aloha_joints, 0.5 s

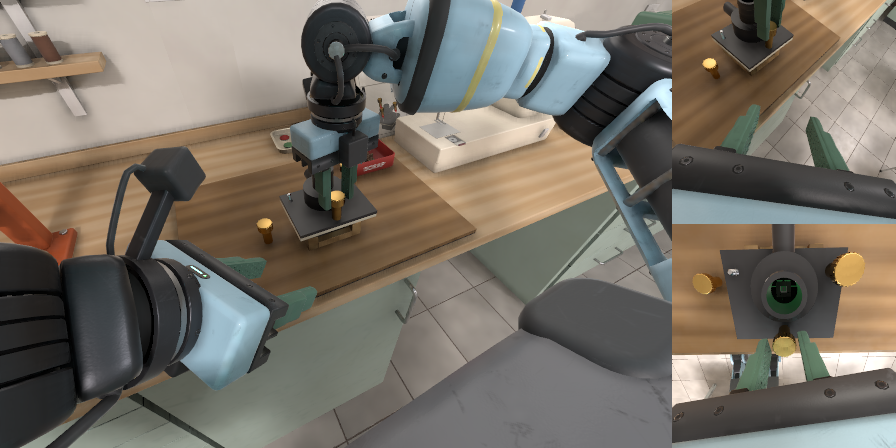R joints 131 43 -90 103 -78 96 52, 494 -206 1026, 0 0 -100, 15 -99 0, 33. L joints 101 16 -61 136 -121 88 46, 361 -67 1062, 36 -64 -68, -88 -48 -1, 56. Torso joints 401. Base. Head -29 45. Camera 187 -39 1309, 63 -34 -70, -48 -88 0
[1.760, 0.280, -1.058, 2.367, -2.111, 1.536, 0.811, 0.51, 2.279, 0.755, -1.574, 1.806, -1.367, 1.683, 0.908, 0.30, 0.401, 0.000, 0.000, 0.000, -0.498, 0.779]

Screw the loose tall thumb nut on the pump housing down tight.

[1.760, 0.281, -1.059, 2.367, -2.112, 1.535, 0.810, 0.51, 2.224, 0.759, -1.504, 1.807, -1.395, 1.716, -0.203, 0.30, 0.401, 0.000, 0.000, 0.000, -0.497, 0.779]
